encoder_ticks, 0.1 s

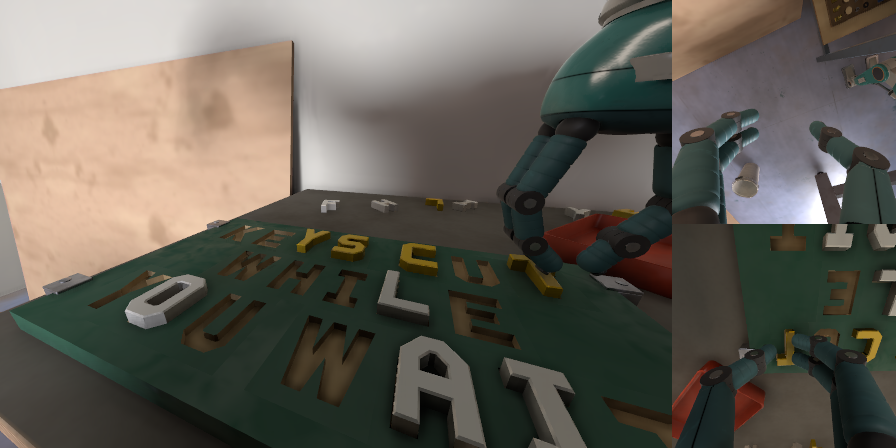R joints 109 59 -73 125 93 -87 -1, 394 -88 52, 1 2 -100, -4 100 2, 16, tips 0 -17 145, 12 17 146, -12 16 146. L joints 80 142 -76 98 -58 78 -139, 252 636 152, 0 0 -100, -43 -90 0, 56, tips 0 37 145, 12 -35 147, -12 -36 146. Torso joints 387. Base. Camera 184 31 132, 88 32 -34, 34 -94 0
3291,2717,1223,3476,3111,1061,2036,16,0,-17,145,12,17,146,-12,16,146,2961,3667,1180,3167,1393,2934,466,56,0,37,145,12,-35,147,-12,-36,146,387,0,0,2048

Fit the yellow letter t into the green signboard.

3293,2717,1218,3467,3117,1050,2054,9,0,-11,143,12,12,145,-12,11,145,2961,3667,1180,3166,1393,2934,466,56,0,37,145,12,-36,147,-12,-36,146,387,0,0,2048
